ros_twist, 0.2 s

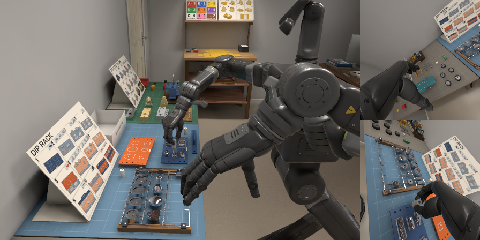R 423 -176 112, 0 0 -100, 71 71 0, 9, tips 15 35 124, 23 60 125, 6 58 125, -10 43 56, -22 42 51. L 304 473 371, 0 0 -100, -100 0 0, 96, tips 15 12 123, 21 -106 124, 4 -106 125, -13 -107 122, -28 -104 102. Base. Camera 365 869 687, 3 -91 -42, -100 -3 0

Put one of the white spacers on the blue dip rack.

right_twist: {linear: {x: 0.000, y: 0.004, z: -0.106}, angular: {x: 0.00, y: 0.00, z: 0.00}}
right_gripper: {position: 0.000}
right_thumb: {thumb_x: 0.000, thumb_y: 0.000, thumb_z: 0.000}
right_index: {index_x: 0.000, index_y: 0.000, index_z: 0.000}
right_middle: {middle_x: 0.000, middle_y: 0.000, middle_z: 0.000}
right_ring: {ring_x: 0.000, ring_y: 0.000, ring_z: 0.000}
right_little: {little_x: 0.000, little_y: 0.000, little_z: 0.000}
left_twist: {linear: {x: 0.000, y: 0.000, z: 0.000}, angular: {x: 0.00, y: 0.00, z: 0.00}}
left_gripper: {position: 0.096}
left_thumb: {thumb_x: 0.000, thumb_y: 0.000, thumb_z: 0.000}
left_index: {index_x: 0.000, index_y: 0.000, index_z: 0.000}
left_middle: {middle_x: 0.000, middle_y: 0.000, middle_z: 0.000}
left_ring: {ring_x: 0.000, ring_y: 0.000, ring_z: 0.000}
left_little: {little_x: 0.000, little_y: 0.000, little_z: 0.000}
cmd_vel: {linear: {x: 0.000, y: 0.000}, angular: {z: 0.00}}
